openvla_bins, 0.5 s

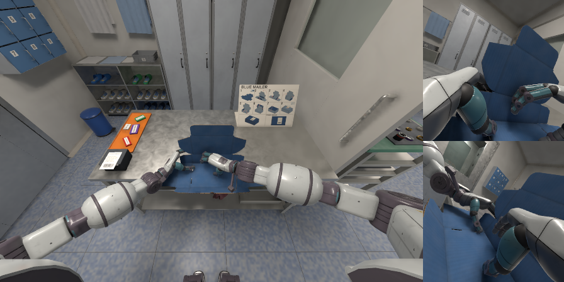R -12 148 795, -35 39 85, -69 -73 5, 77, tips 22 11 154, 30 108 155, 6 108 154. L -108 107 825, 87 7 48, 9 94 -32, 65, tips 5 -15 151, 30 -101 155, 6 -101 155. Base. Head 0 48. Camera 1532, 0 -67 -74

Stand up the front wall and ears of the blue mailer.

128 128 128 128 128 128 190 128 125 128 128 128 128 128 128 128 131 143 129 130 126 129 83 143 102 128 128 140 126 128 134 127 128 128 128 128 128
